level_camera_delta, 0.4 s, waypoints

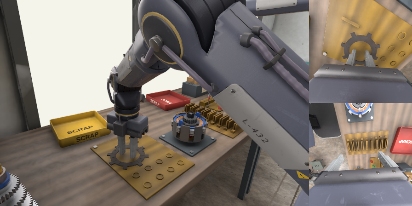R 272 162 731, 0 100 0, -69 0 72, 110. L -66 356 498, 0 100 0, 90 0 -44, 28. Base. Camera 377, 1 37 93, 100 -4 0

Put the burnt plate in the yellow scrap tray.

R500500500 L500504500500500501525 B500500500
